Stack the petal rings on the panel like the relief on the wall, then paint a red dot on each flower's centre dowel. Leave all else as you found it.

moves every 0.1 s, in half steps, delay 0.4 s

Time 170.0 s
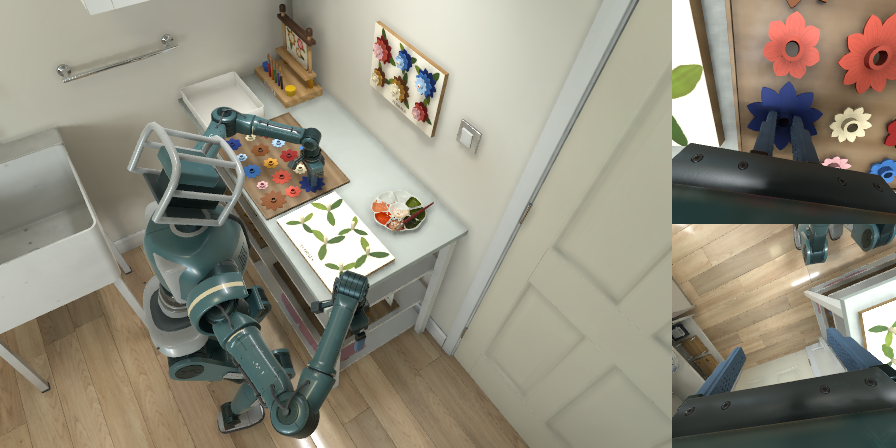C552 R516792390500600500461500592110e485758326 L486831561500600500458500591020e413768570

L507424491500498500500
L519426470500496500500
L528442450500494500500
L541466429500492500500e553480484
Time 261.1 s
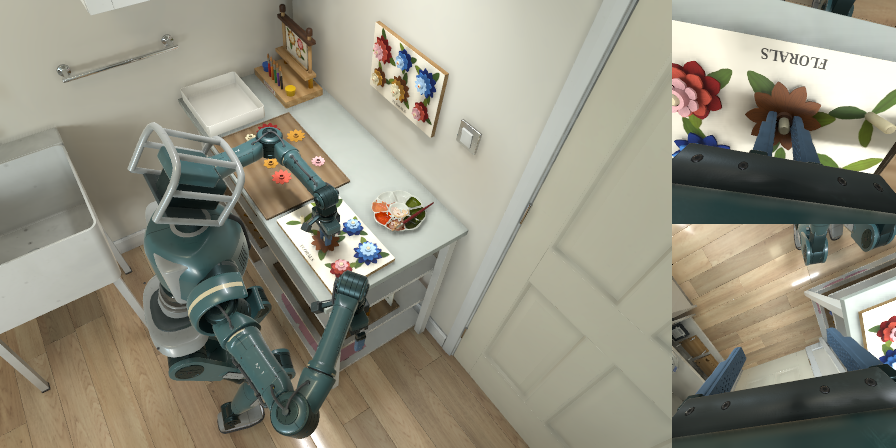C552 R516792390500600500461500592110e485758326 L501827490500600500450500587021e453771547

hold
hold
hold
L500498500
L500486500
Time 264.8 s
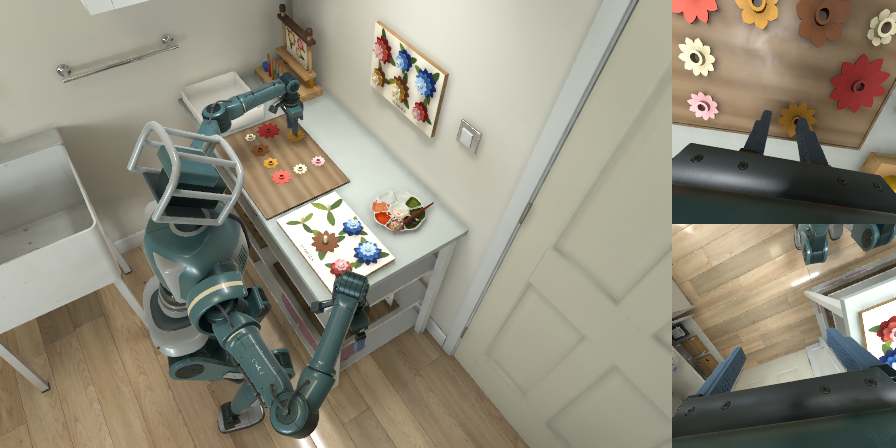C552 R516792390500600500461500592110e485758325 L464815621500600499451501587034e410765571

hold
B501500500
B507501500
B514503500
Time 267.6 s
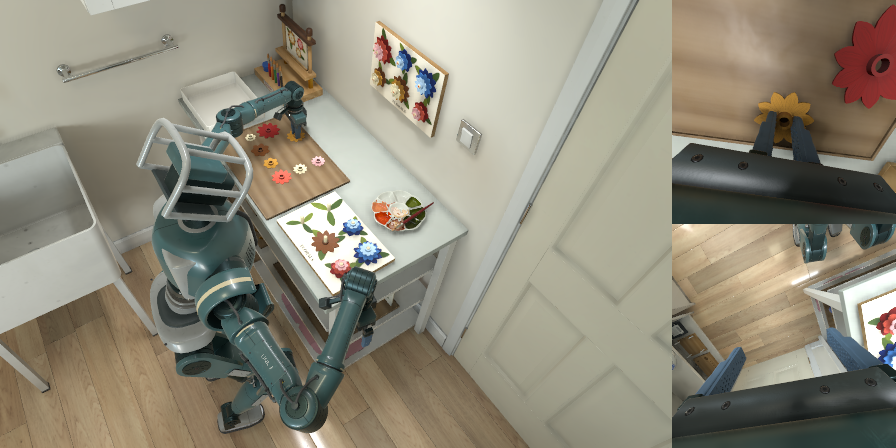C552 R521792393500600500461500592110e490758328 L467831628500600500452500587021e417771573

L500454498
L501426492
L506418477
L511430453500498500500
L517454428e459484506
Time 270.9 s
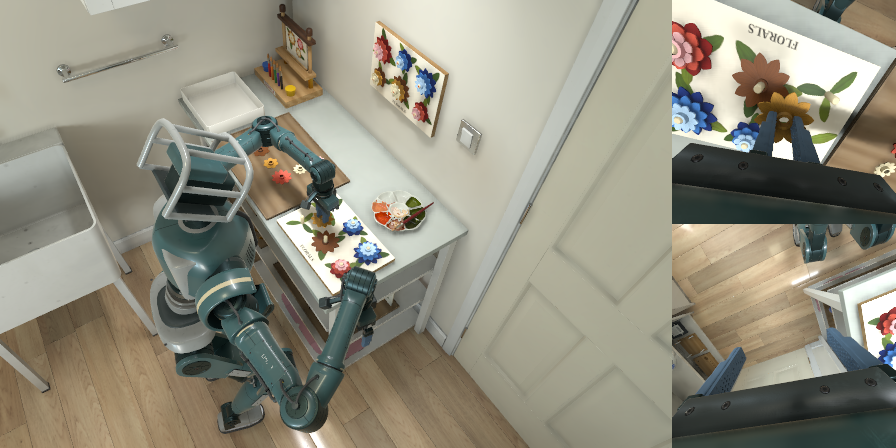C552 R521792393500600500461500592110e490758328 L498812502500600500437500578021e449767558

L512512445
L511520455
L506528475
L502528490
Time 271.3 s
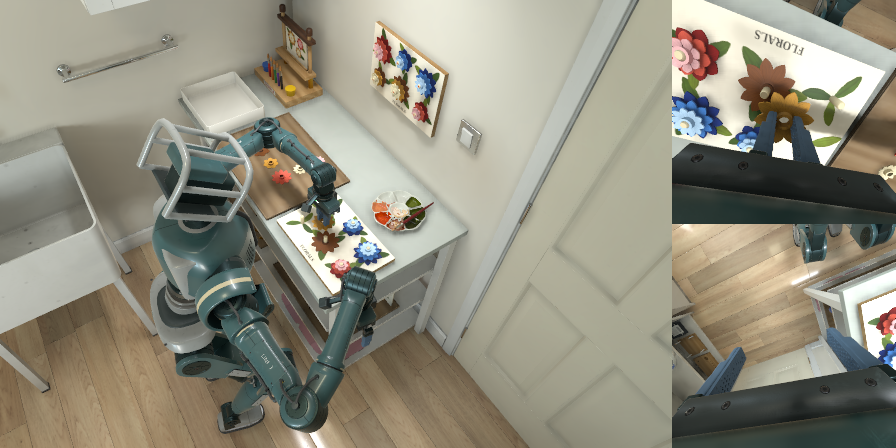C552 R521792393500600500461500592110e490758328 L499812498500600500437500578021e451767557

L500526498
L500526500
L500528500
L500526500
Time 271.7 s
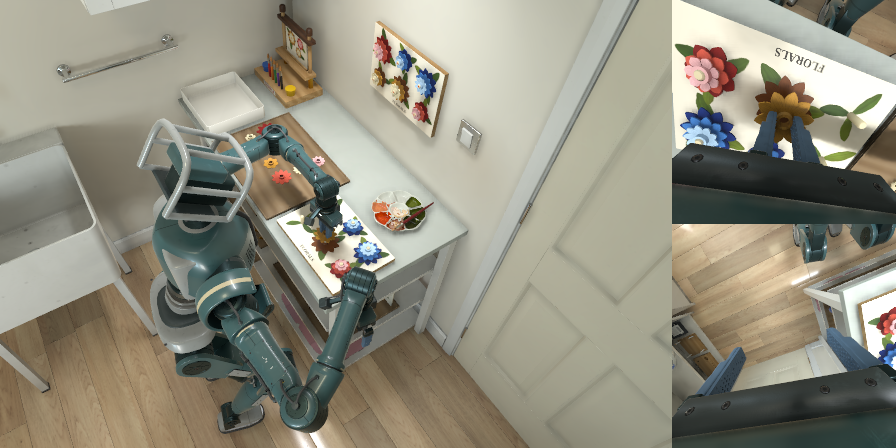C552 R521792393500600500461500592110e490758328 L501818490500600500436500577021e458771550

L500520500
L500512500
hold
hold
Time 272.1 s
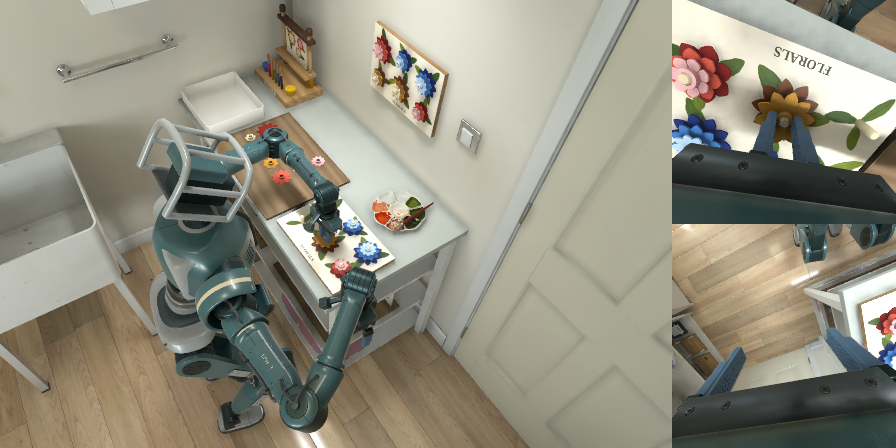C552 R521792393500600500461500592110e490758328 L501824490500600500436500577021e457774550

L500500500500500500513
hold
hold
hold
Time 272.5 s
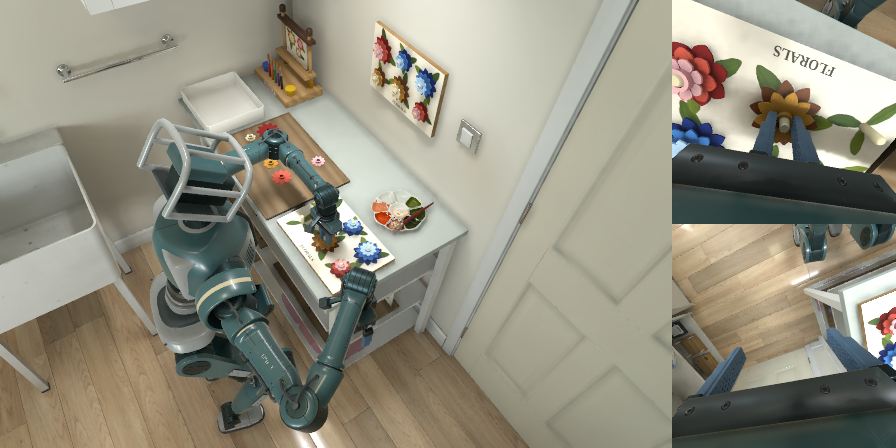C552 R521792393500600500461500592110e490758328 L501825490500600500436500577021e457774550

L498498500
L498488500
L500470502
L501448506
L498436516e497458508
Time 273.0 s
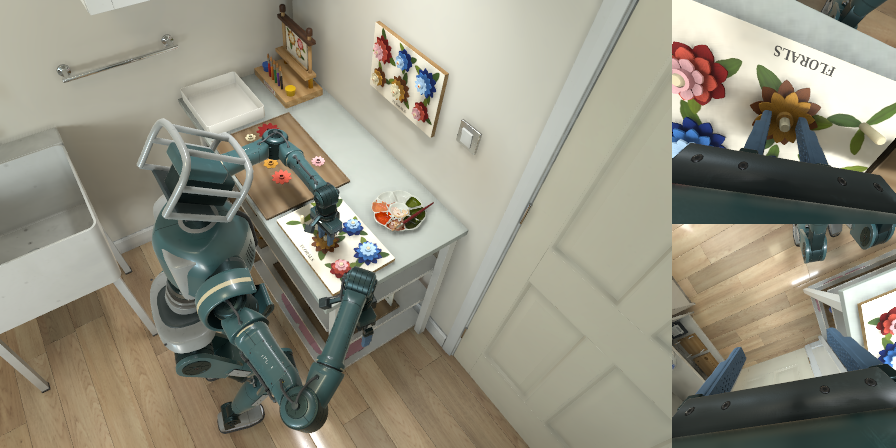C552 R521792393500600500461500592110e490758328 L501825490500600500436500577034e457774550

L490450537e478466525
L482474562
L477494583
L473504595500502500500
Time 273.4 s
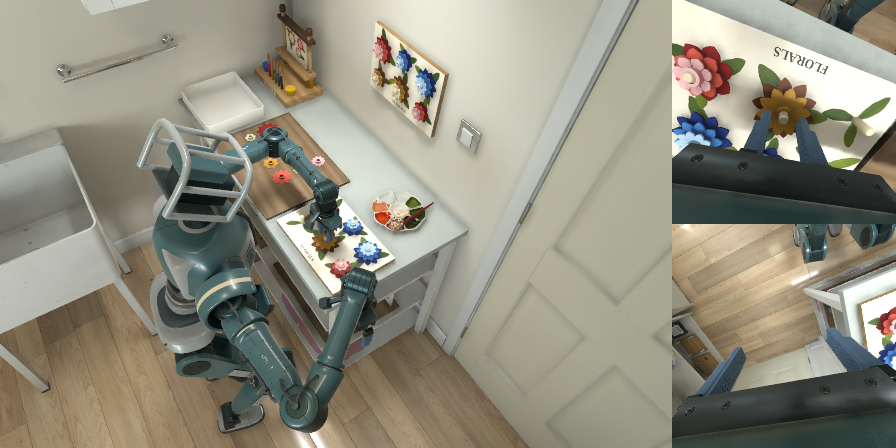C552 R521792393500600500461500592110e490758328 L501819491500600500436500577034e457771551

L471508599
L471508599502502500500
L473508599
L473508599500502500500
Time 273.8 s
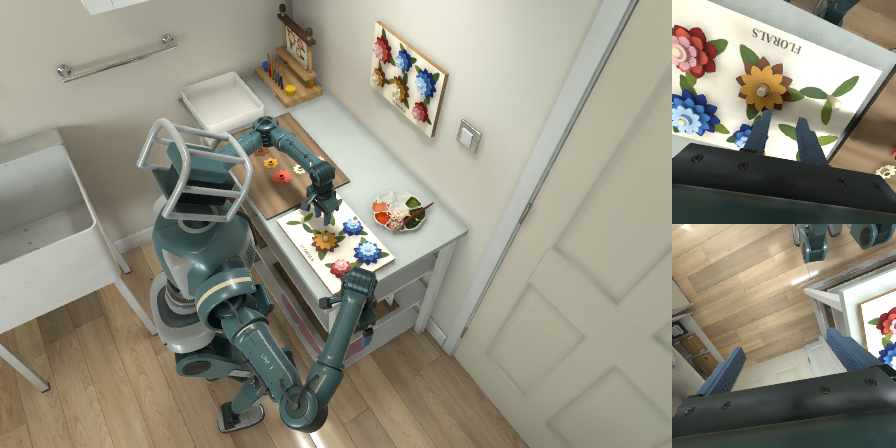C552 R521792393500600500461500592110e490758328 L496812506500600500437501577034e444767562

L472508601e428494523
L472508603502502502500e430492520
L471508599e435496514
L473508599500502500500e438498511
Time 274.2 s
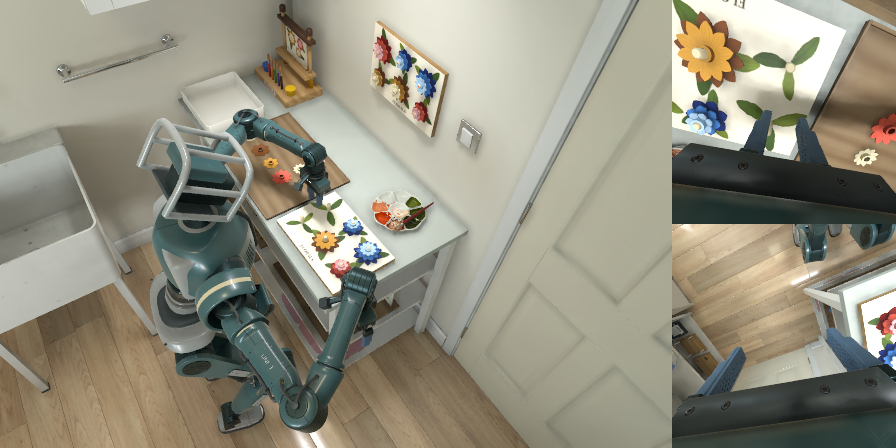C552 R521792393500600500461500592110e490758328 L490813528500600500438500578034e426768571

L473508599e442498507
L471508599e451496505
L473506597502502500500
L476506587
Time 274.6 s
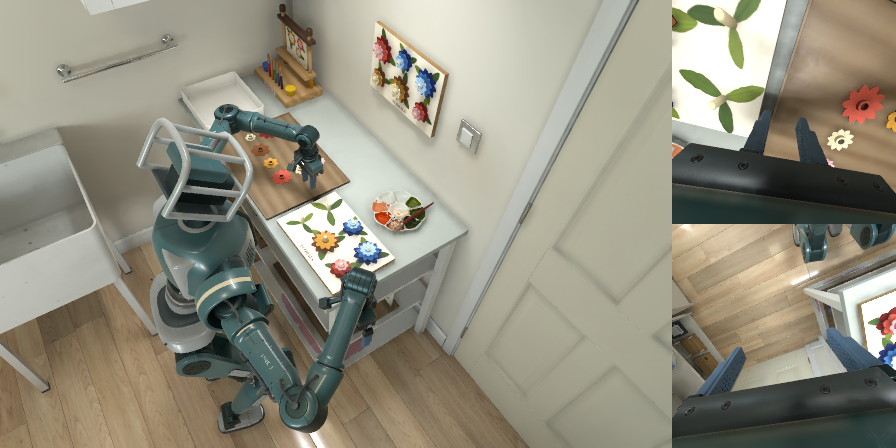C552 R521792393500600500461500592110e490757328 L483815551500600500439500579034e411767574

L482506564
L490502539
L495500517
hold
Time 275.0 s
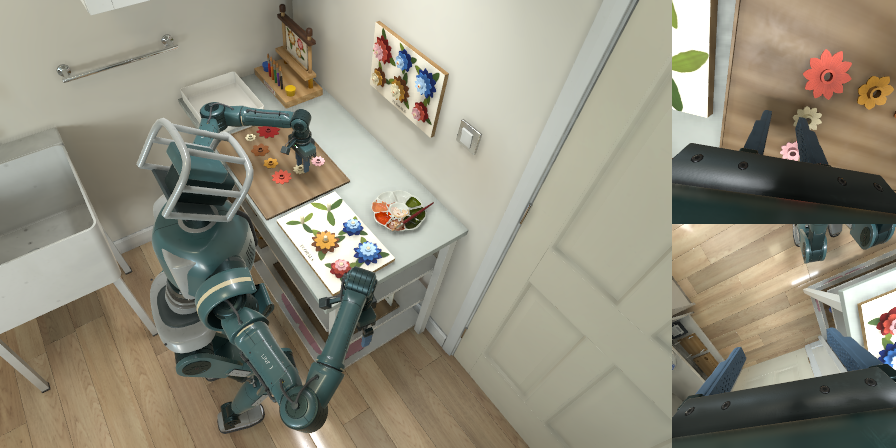C552 R521792393500600500461500592110e490758328 L477817572500600500440500580034e402767575

hold
hold
L500514500500502500500
L500530502
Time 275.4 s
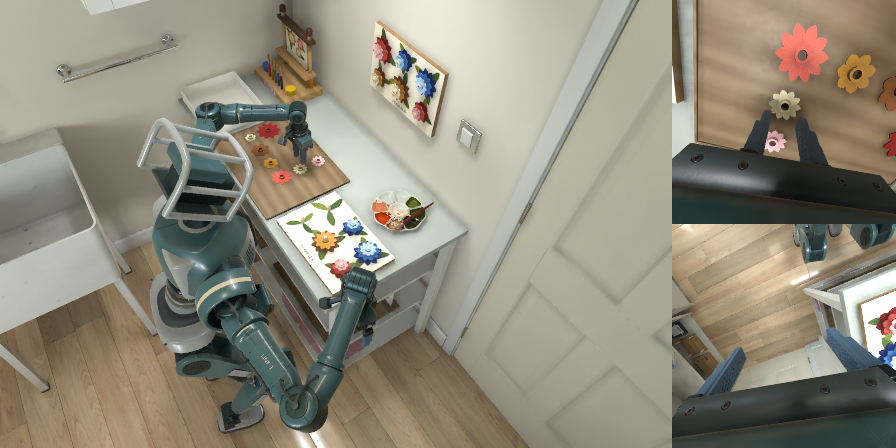C552 R521792393500600500461500592110e490758328 L474817580500600500440500580034e400767575

L500546502
L502554502
L500548500
L500532500
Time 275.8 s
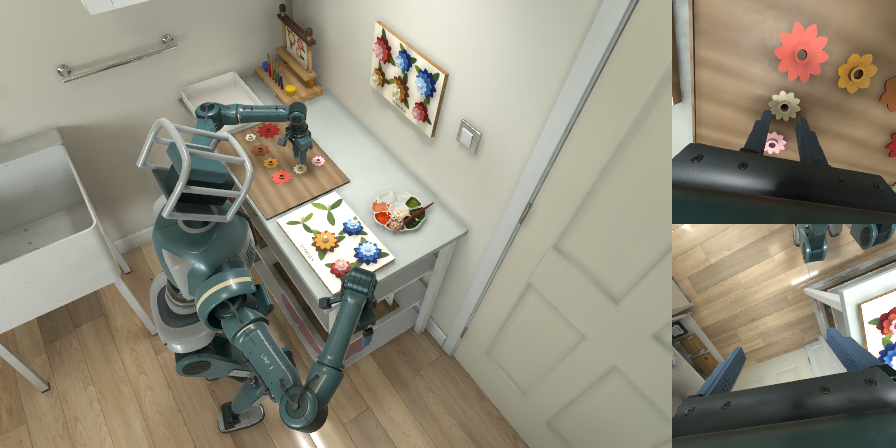C552 R521792393500600500461500592110e490758328 L474821580500600500441500581034e400767575

L500516500
hold
hold
L500504500498500500482
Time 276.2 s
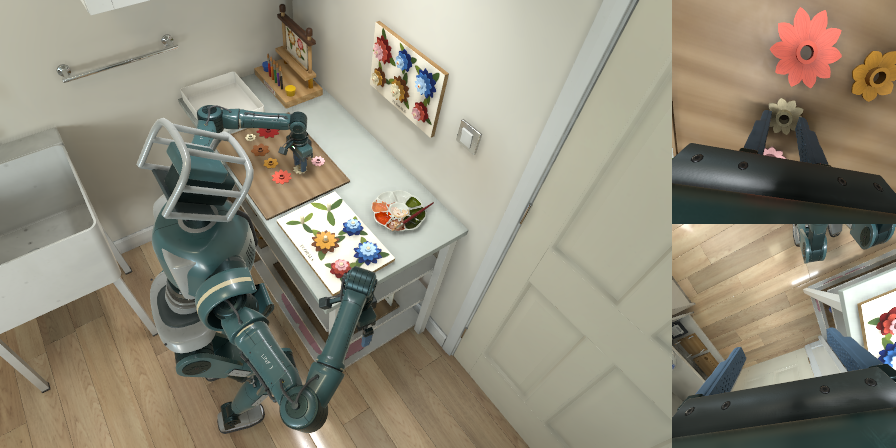C552 R521792393500600500461500592110e490758328 L474830580500600500441500581034e400770575

hold
hold
hold
L500500500
L500488500
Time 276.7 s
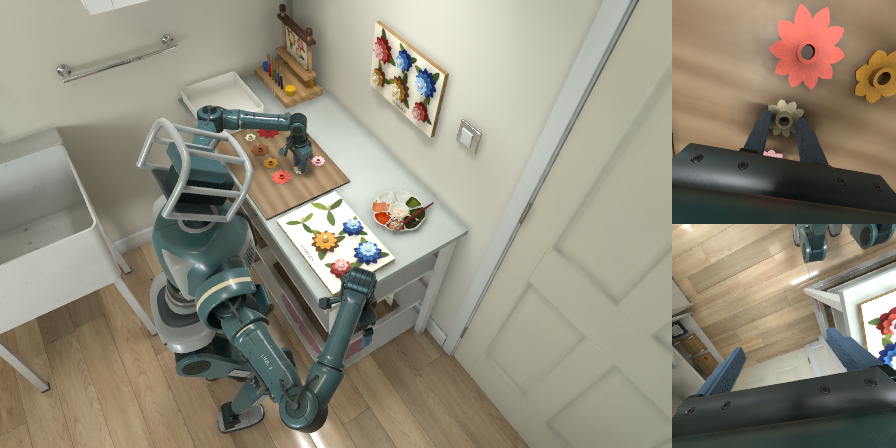C552 R521792393500600500461500592110e490758328 L474830580500600500441500580026e400770575

L500470500
L501440496
L504418486
L512424461500502502500
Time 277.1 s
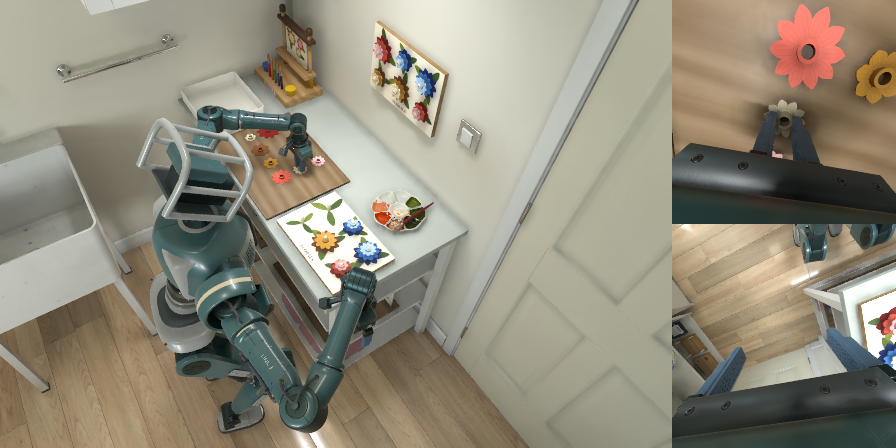C552 R521792393500600500461500592110e490758328 L474830580500600500441500581021e400770575

L520442436e524480502
L523470417500502500500e533488499
L527490403500504500500e541498498
L528500395
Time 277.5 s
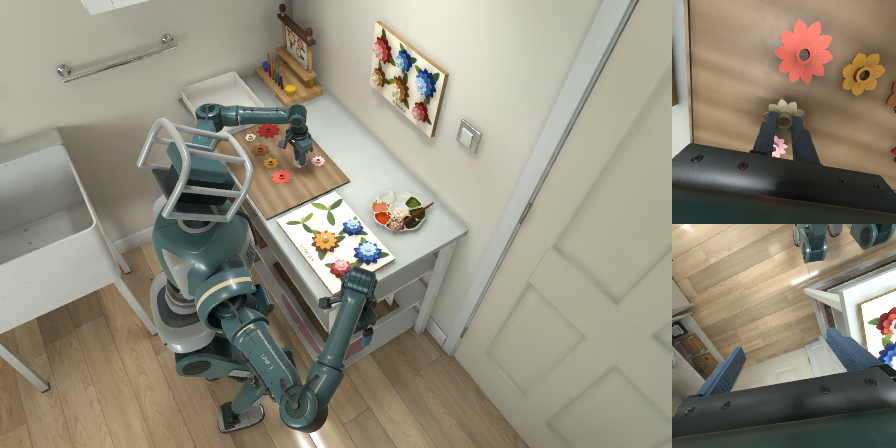C552 R521792393500600500461500592110e490758328 L475816578501600500441501581021e401767575

L530502397500502500500
L530502397500504500500
L528502397498504500500
L528502395498504500500
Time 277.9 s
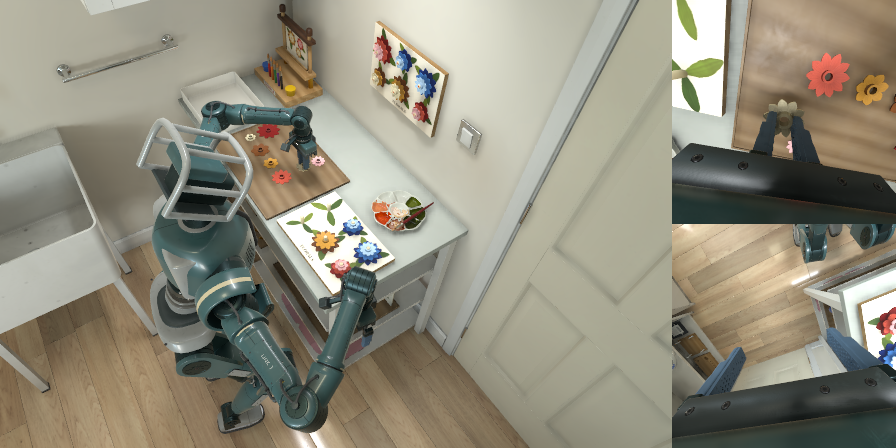C552 R521792393500600500461500592110e490758328 L481811558500600500443500582021e410766575

L530502397
L530502399500502500500e578496469
L528502397500504500500
L527500401
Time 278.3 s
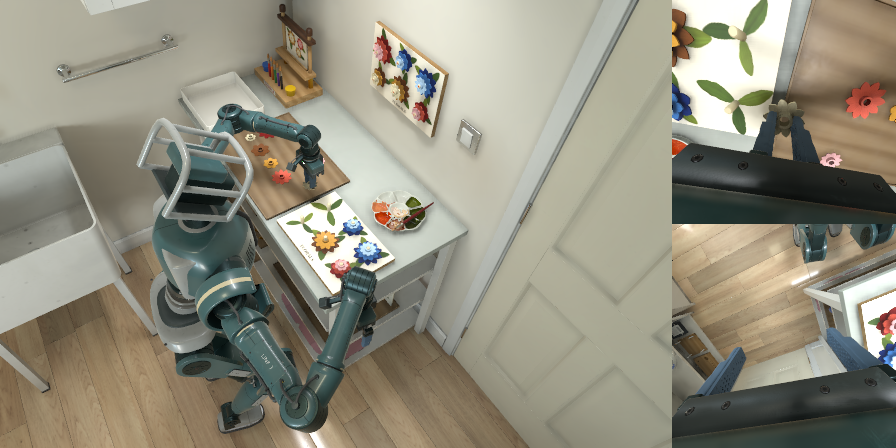C552 R521792393500600500461500592110e490758328 L487811538500600500445500583021e421767572

L526500411498502500500
L520502434
L512502459
L505500481
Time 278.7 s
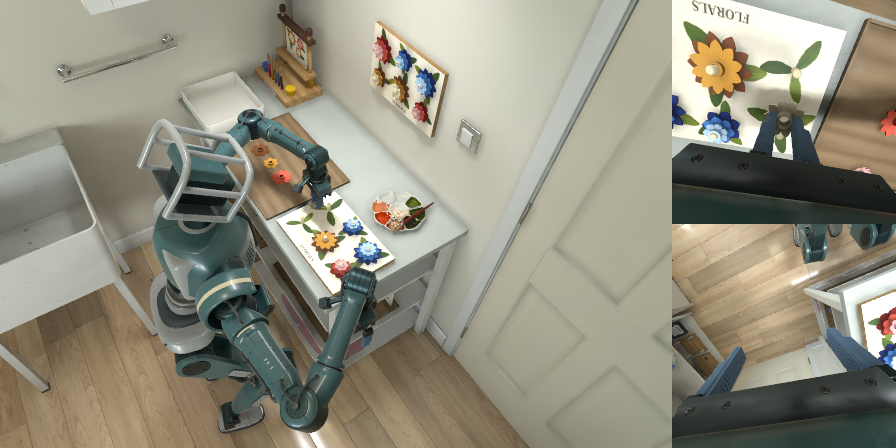C552 R521792393500600500461500592110e490758328 L494811513500600501447499585021e443767563

L501500494500502500500
hold
hold
L504500488
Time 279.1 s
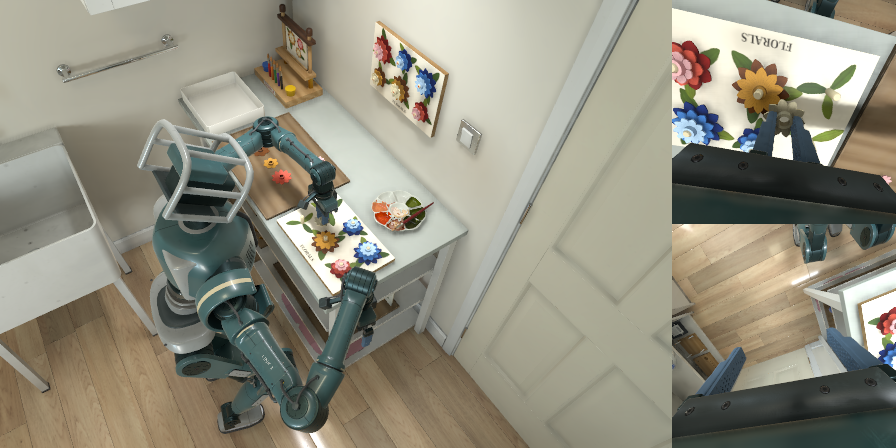C552 R521792393500600500461500592110e490758328 L498812500500600500447500585021e451767557

L508504475500498498500
L510510461500496498500
L511516457
L509524469498498500500
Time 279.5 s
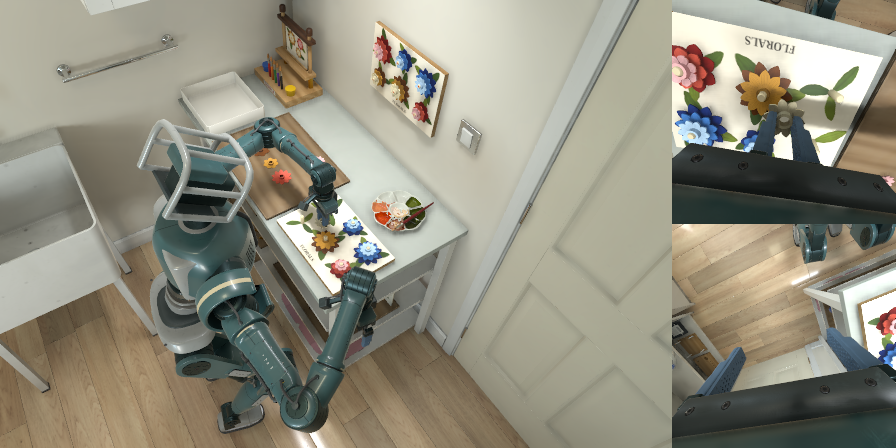C552 R521792393500600500461500592110e490758328 L498812499500600500448500585021e452767556

L504530486
L501528496
L500522500
L500518500
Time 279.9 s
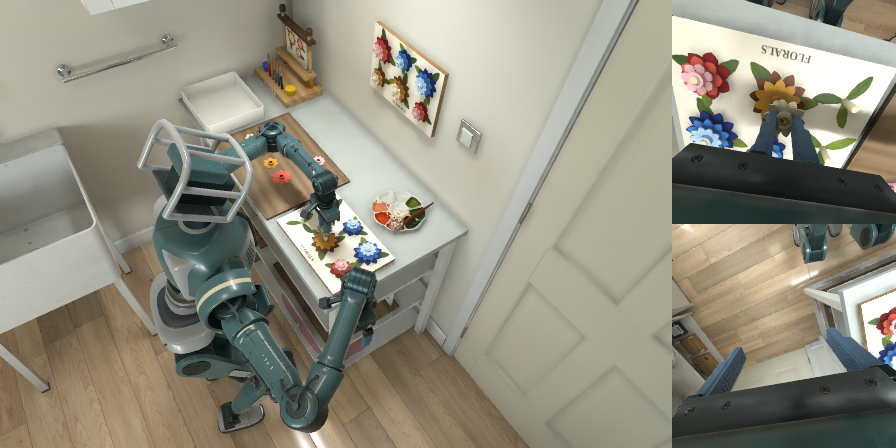C552 R521792393500600500461500592110e490758328 L500814492500600500447500585021e457768552

L500518500
hold
hold
L500500500
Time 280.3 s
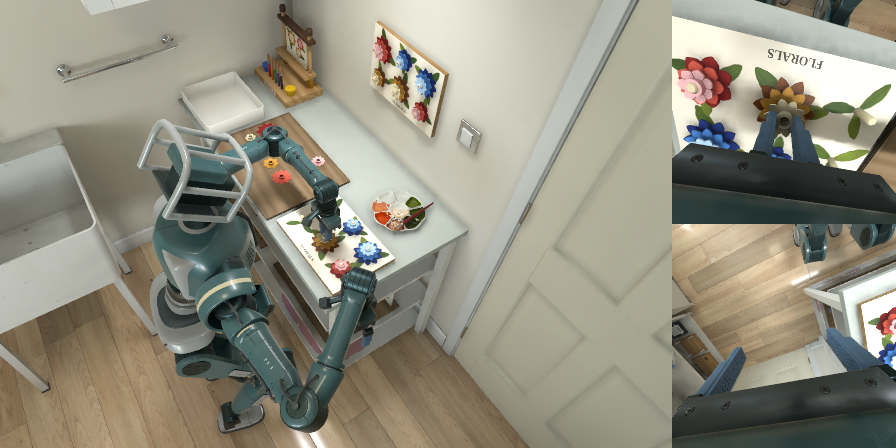C552 R521792393500600500461500592110e490758328 L501820490500600499446501584021e457772551

hold
L500500500500500500513
hold
hold
hold
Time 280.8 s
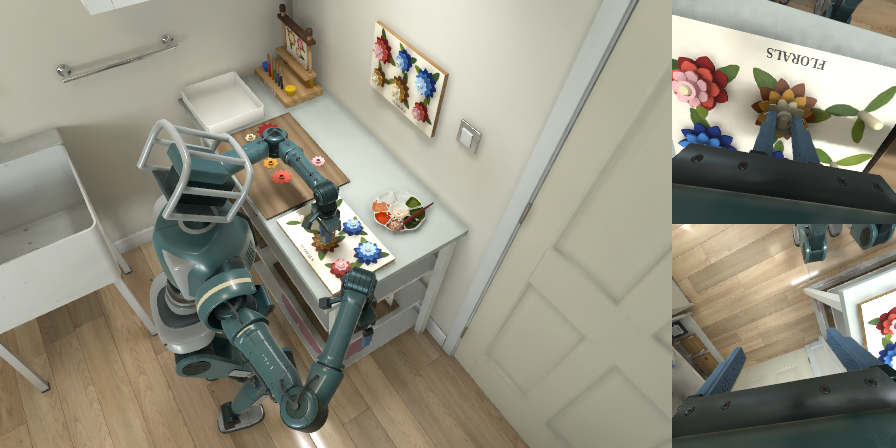C552 R521792393500600500461500592110e490758328 L501822490500600499446501584021e457773551

L500498500
L500486500
L500470502
L494456513
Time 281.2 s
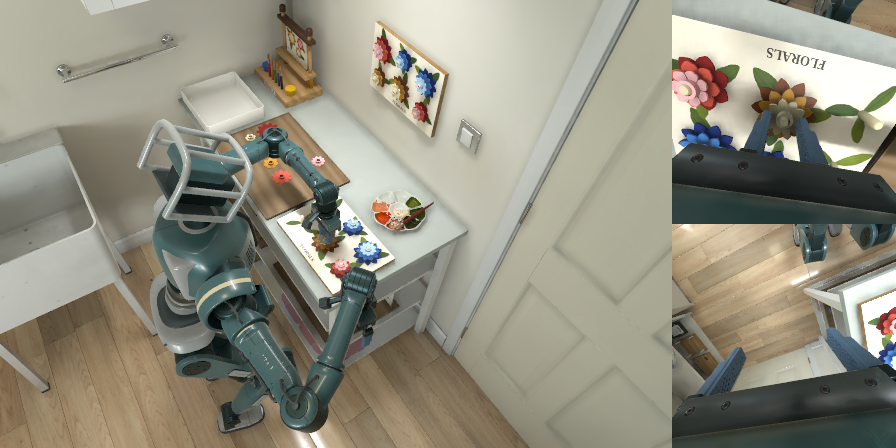C552 R521792393500600500461500592110e490758328 L501822490500600499446501584034e457773551

L488450528e483466520
L478464553
L468486578
L462500591
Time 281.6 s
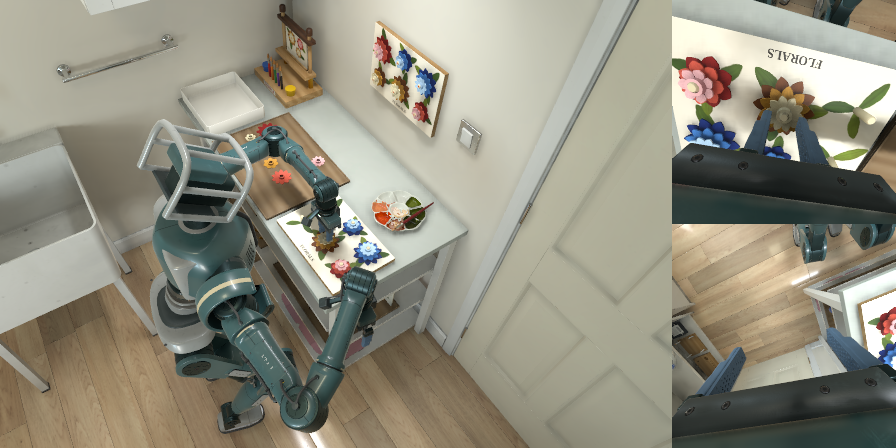C552 R521792393500600500461500592110e490758328 L500816491500600499446501584034e457770552

L461504597
L461506595
L461506597502500500500
L459504597
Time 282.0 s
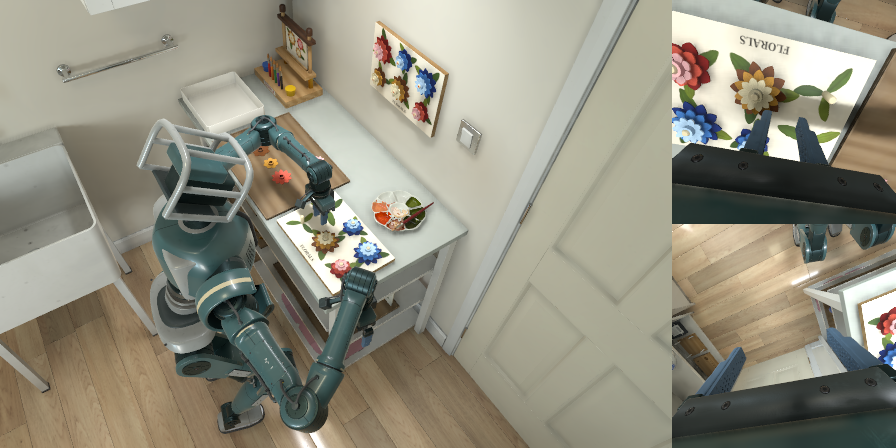C552 R521792393500600500461500592110e490758328 L495811504501600499446501584034e449767559

L459504597e411490527
L460504599
L460506599
L459506597
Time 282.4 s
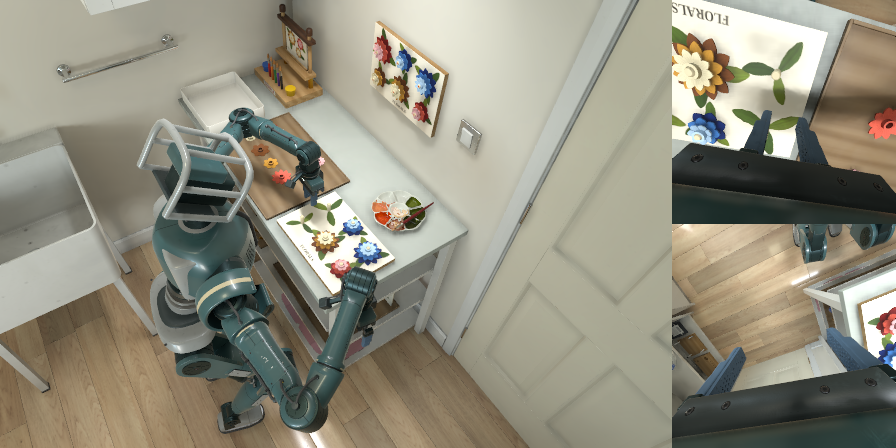C552 R521792393500600500461500592110e490758328 L486812526501600500446501584034e429768570

L461504597
L461504597502502500500
L461506597
L459506599
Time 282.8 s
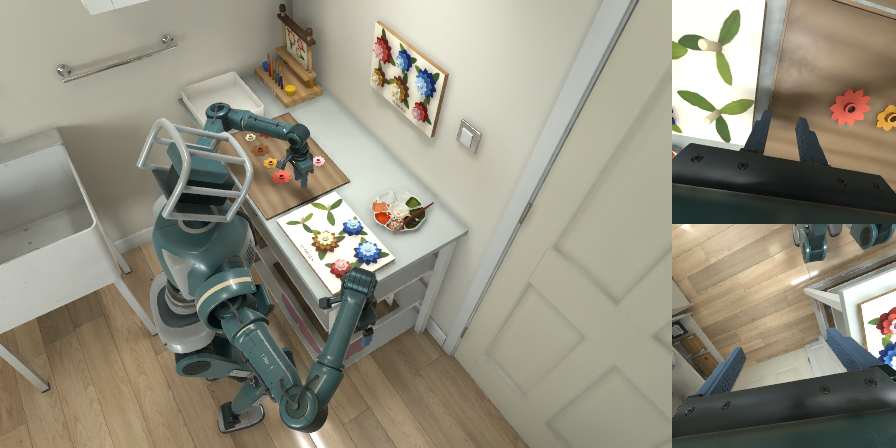C552 R521792393500600500461500592110e490758328 L476814548501600500446501584034e409767575

L459504597
L461504595
L460504599
L460506599
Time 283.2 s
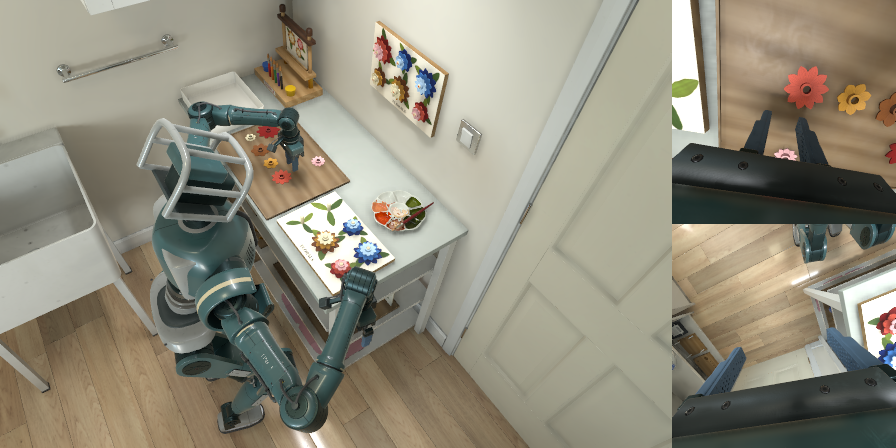C552 R521792393500600500461500592110e490758328 L466815572501600500447500585034e391766574

L461506597
L461504597
L459504597
L459506597502502502500e514498504
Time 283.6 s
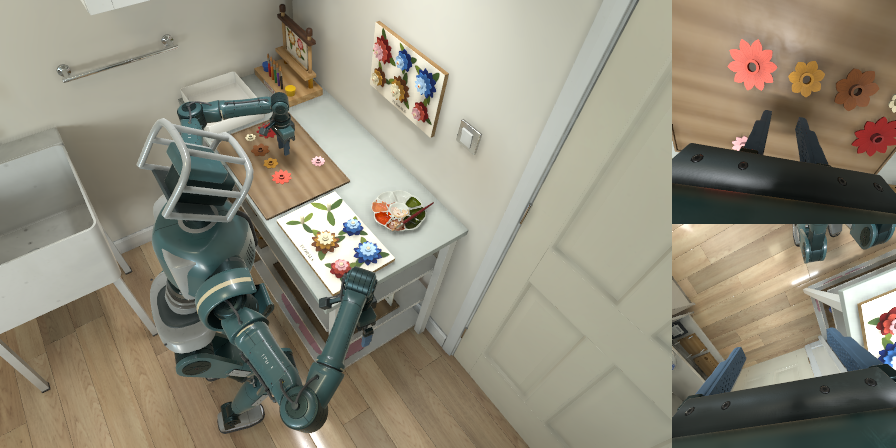C552 R521792393500600500461500592110e490758328 L458815591501600500447500585034e386765573

L461504597e523496508
L465504594
L467504586
L474504563
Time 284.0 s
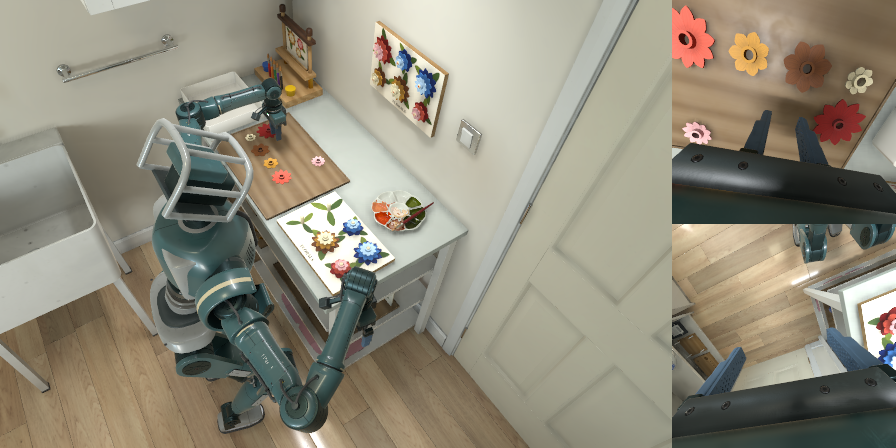C552 R521792393500600500461500592110e490758328 L447817615500600500447500585034e386765573

L486502538
L497500518
hold
hold
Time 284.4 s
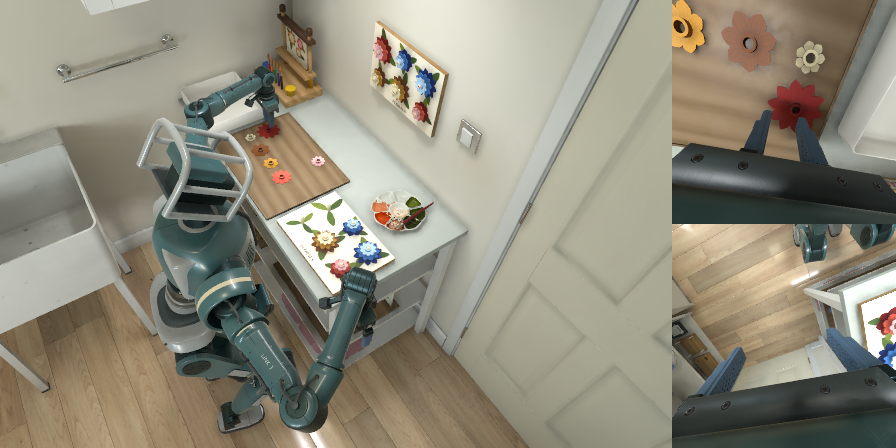C552 R521792393500600500461500592110e490758328 L439818633500600500448500585034e393766575

L500500500
hold
L500512500
L498528500
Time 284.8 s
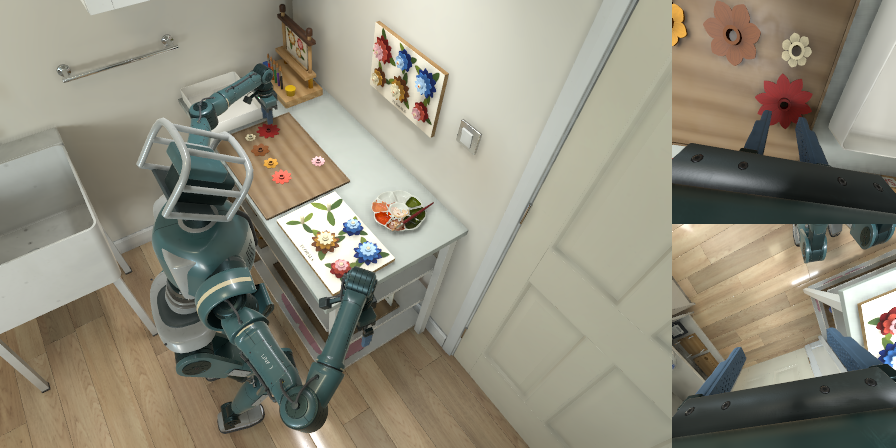C552 R521792393500600500461500592110e490758328 L439818635500600500448500585034e395766575

L498546498
L498554498
L498546498498500498500
L500530500
L500514500500500500500
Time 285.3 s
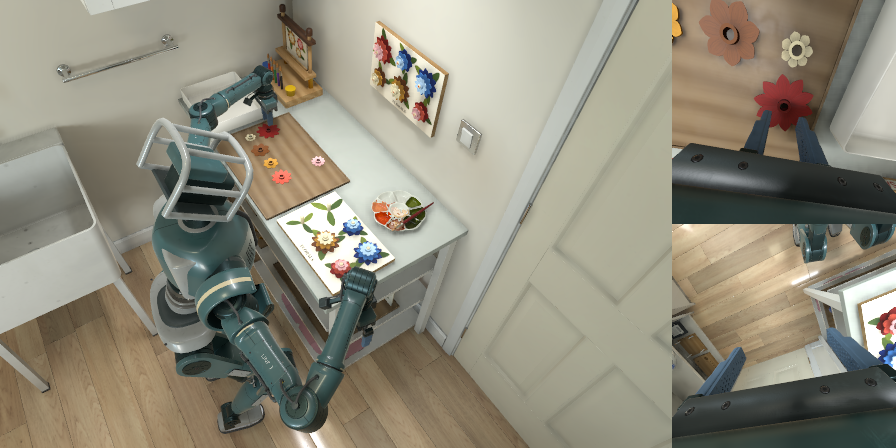C552 R521792393500600500461500592110e490758328 L439821635500600500448499585034e395766575

L500504500
hold
L500502500500500500482
hold
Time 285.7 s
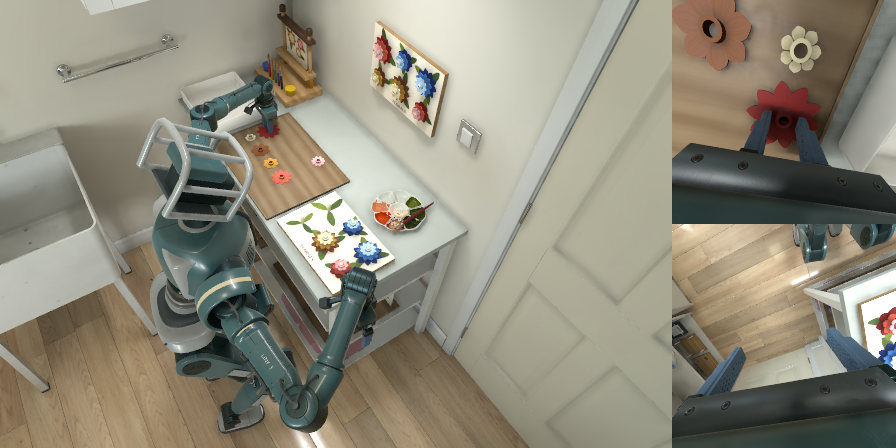C552 R521792393500600500461500592110e490758328 L438831635500600500448500585034e395769575

hold
hold
hold
hold
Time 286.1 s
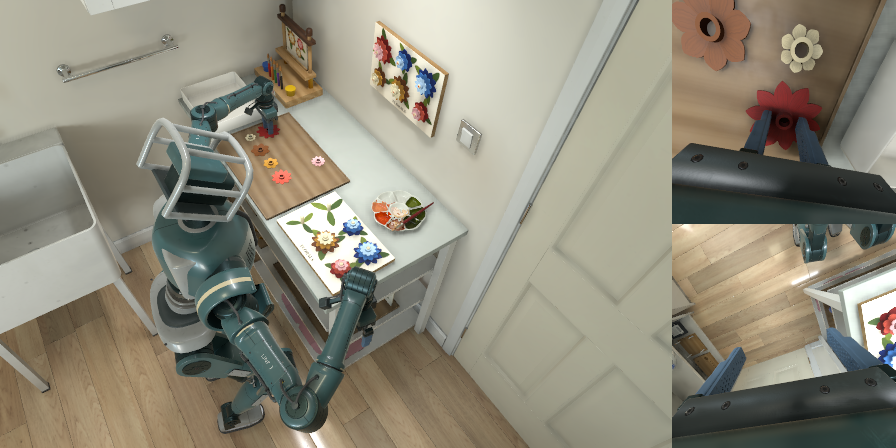C552 R521792393500600500461500592110e490758328 L438831635500600500448500585028e395769575

L500498500
L500484500
L500466500
L503438496
L510418487
L521424467
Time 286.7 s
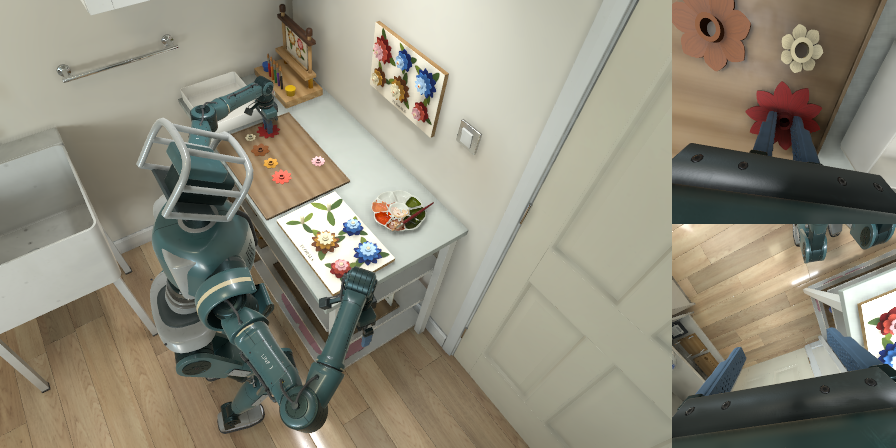C552 R521792393500600500461500592110e490758328 L438830635500600500448500585021e395769575

L533444442500498500500
L544470422
L552490411
L555500405498498500500e492496501
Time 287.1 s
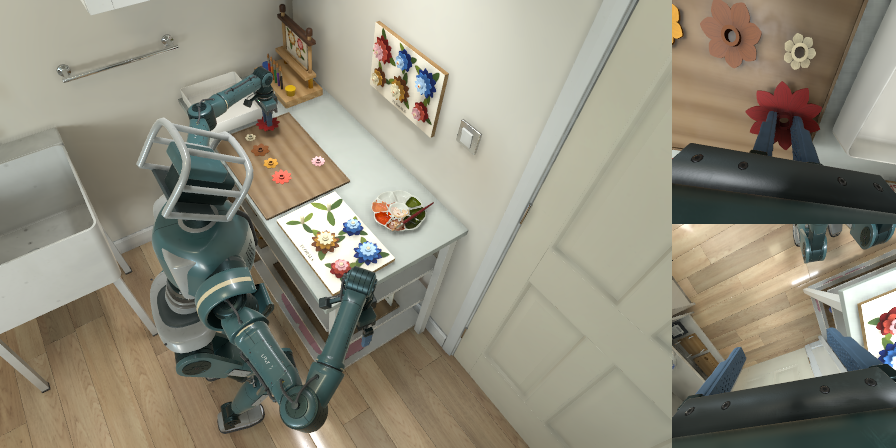C552 R521792393500600500461500592110e490758328 L440816633500600500448500585021e392765575

L555502405498496500500e500496502
L555504405e510498503
L555504405498498500500
L555502407
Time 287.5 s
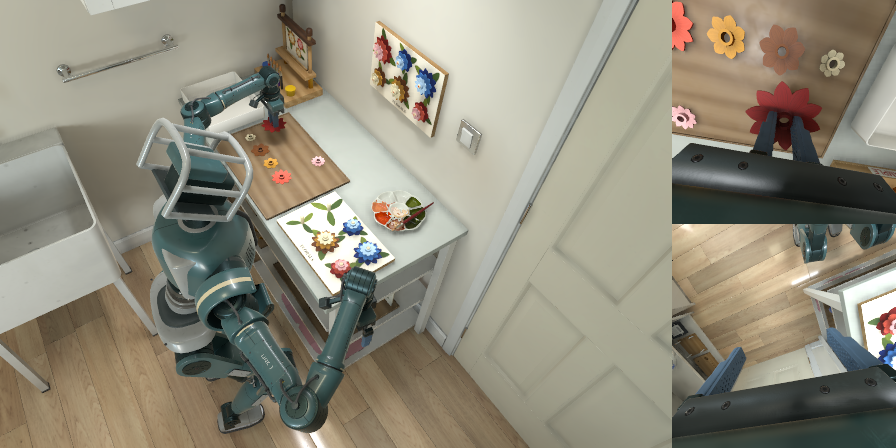C552 R521792393500600500461500592110e490757328 L450810616500600501447499585021e388764574

L555502407498498500500
L555502407
L555502407500498500500
L555502405500498500500
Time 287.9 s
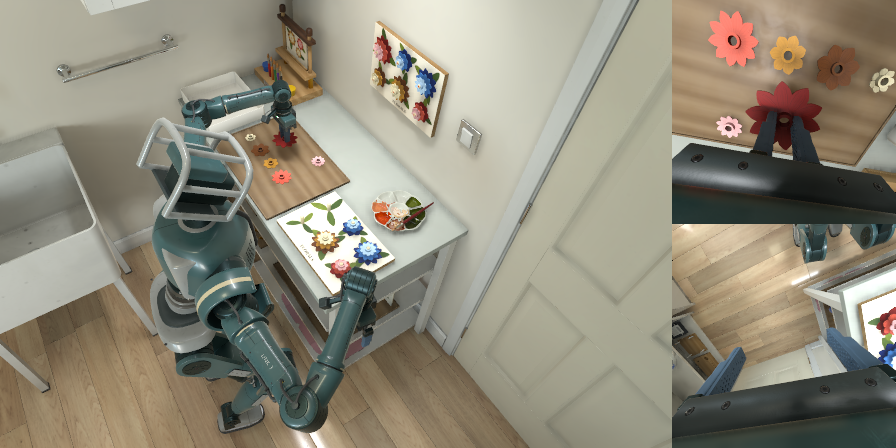C552 R521792393500600500461500592110e490758328 L462811595500600501445500583021e392765575

L555500407498498500500e559500499
L555500407498498500500e565496496
L555500407500498500500
L552502413500498500500
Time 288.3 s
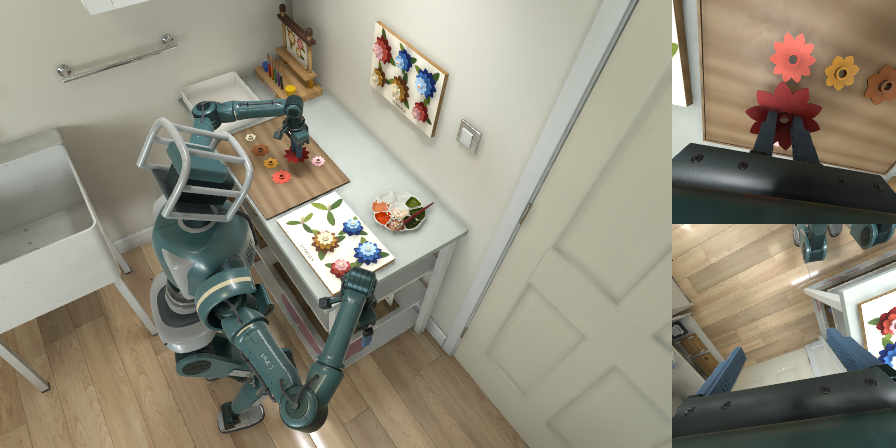C552 R521792393500600500461500592110e490758328 L475811574500600501444499583021e403766575

L549502418
L536502439
L522500463500498500500
L509500483
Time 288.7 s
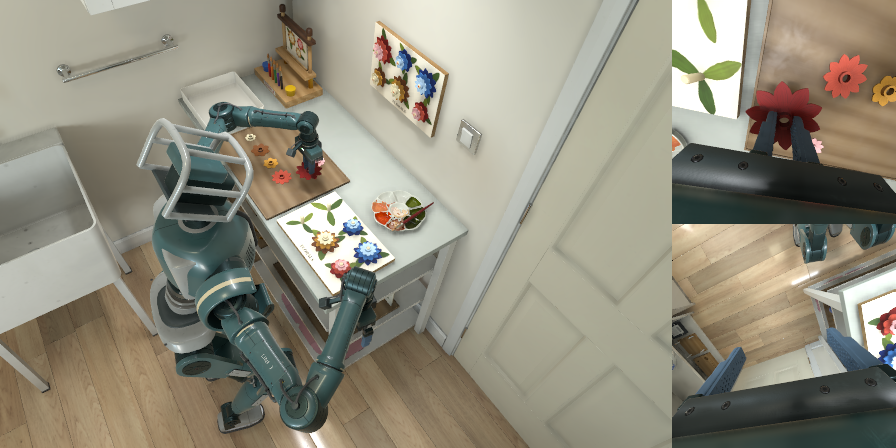C552 R521792393500600500461500592110e490758328 L487811554500600501442499582021e418766573

hold
L500500500
hold
L500500498
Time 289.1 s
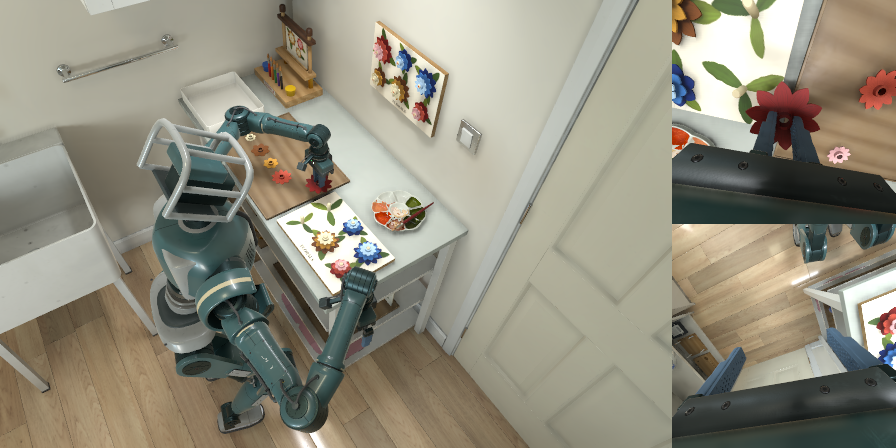C552 R521792393500600500461500592110e490758328 L494812542500600501442499581021e427767571

L506502489
L514502476
L525504457498500500500
L533508442
L531514444
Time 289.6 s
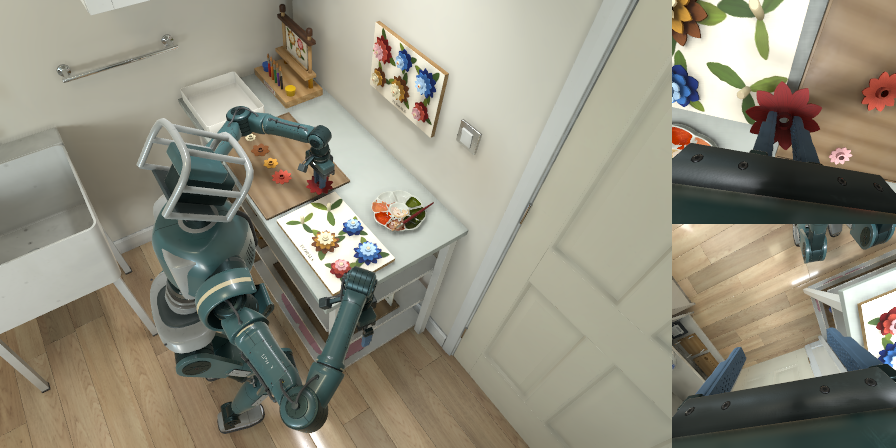C552 R521792393500600500461500592110e490758328 L495812541500600500442500581021e428767570

L523520457e533502483
L514524478
L505526493
L500528498
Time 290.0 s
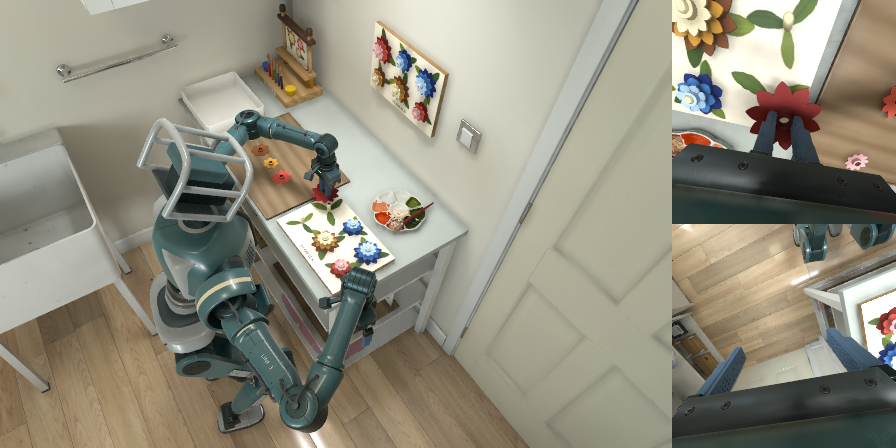C552 R521792393500600500461500592110e490758328 L501814530500600500442500581021e437769566

L500526498
L500530500
L500534500
L500532500
